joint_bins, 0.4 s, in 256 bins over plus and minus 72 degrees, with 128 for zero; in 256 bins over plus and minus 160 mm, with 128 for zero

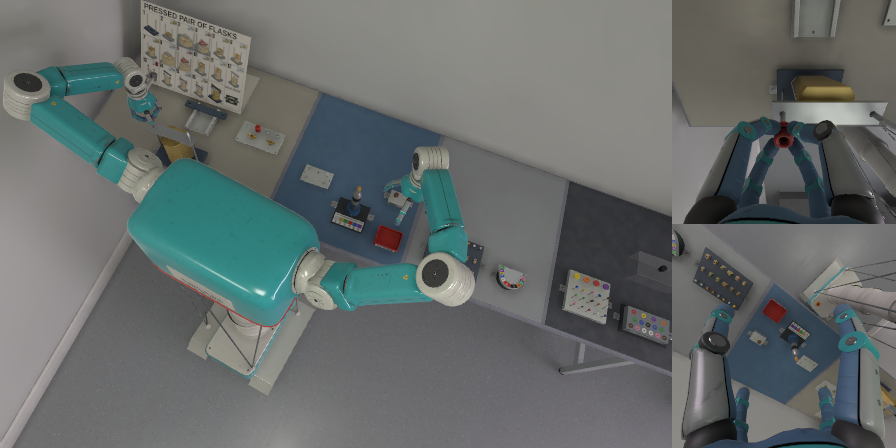R joints -16 134 30 112 -47 81 122, 338 -363 1281, 0 0 -100, 0 100 0, 126, tips 0 -73 123, 72 0 123, 0 72 123, -72 0 123. L joints 51 113 -74 120 -81 62 -17, 291 516 1064, 0 0 -100, 80 -60 0, 15, tips 0 14 123, 14 0 123, 0 -15 123, -14 0 123. Torso joints 585. Base. Camera -293 -350 2419, 38 10 -92, 47 -88 10

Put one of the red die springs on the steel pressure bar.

128 128 128 128 128 128 128 255 128 128 128 128 128 128 128 128 128 128 128 128 126 126 127 127 126 126 129 0 128 128 128 128 128 128 128 128 128 128 128 128 128 128 128 128
